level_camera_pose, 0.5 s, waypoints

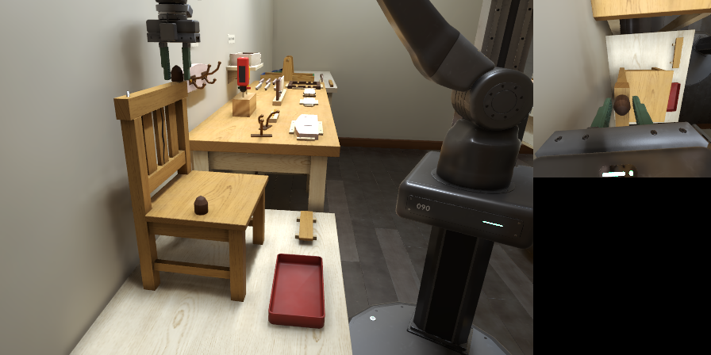R -213 92 902, 0 100 0, 100 0 -9, 37. Base. Camera 531, 0 37 93, 100 -1 0
R447523475500600500600500491037 B500500500

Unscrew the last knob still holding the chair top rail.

R447523475500600500563500422034
